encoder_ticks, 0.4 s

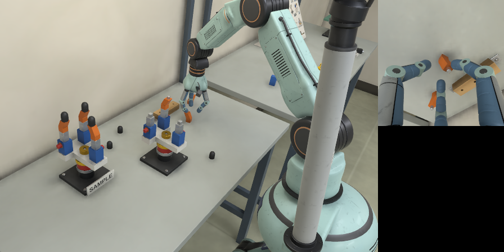R joints 20 34 95 4 43 -36, 482 -182 870, 0 0 -100, 97 22 0, 41, tips 0 -29 146, 25 14 147, -25 14 147. Torso joints 253. Base. Camera -138 848 1609, 43 -70 -57, -81 -58 11
2275,2434,3124,2099,2538,1640,41,0,-29,146,25,14,147,-25,14,147,253,0,0,2048

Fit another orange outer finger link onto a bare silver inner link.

2272,2474,3126,2102,2497,1633,24,0,-24,145,19,11,145,-19,11,145,253,0,0,2048
